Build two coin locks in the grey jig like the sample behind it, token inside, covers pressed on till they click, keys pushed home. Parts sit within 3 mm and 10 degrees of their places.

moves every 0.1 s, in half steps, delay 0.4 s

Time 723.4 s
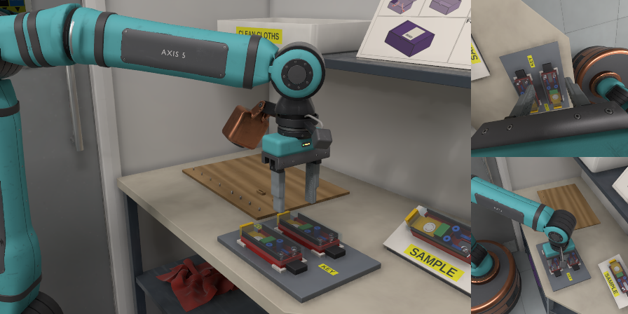C518 R527587447500600500416500445059

hold
hold
hold
hold
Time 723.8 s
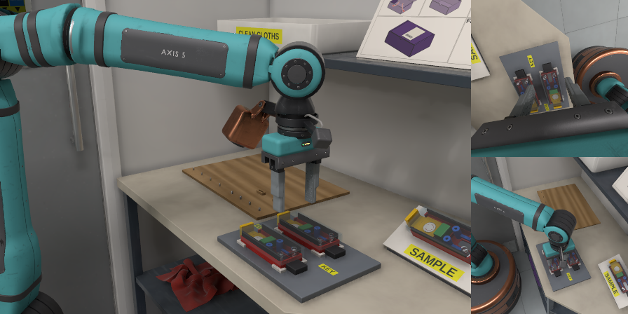C518 R527587447500600500416500445059

hold
hold
hold
hold
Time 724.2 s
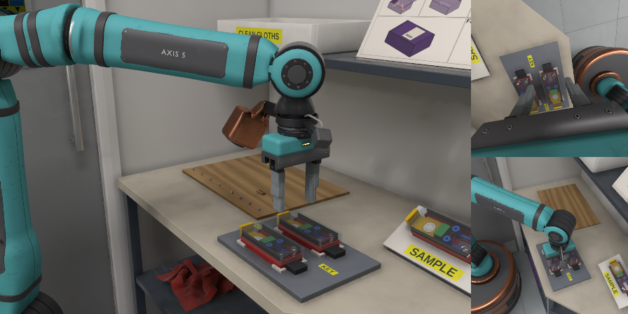C518 R527587447500600500416500445059

done
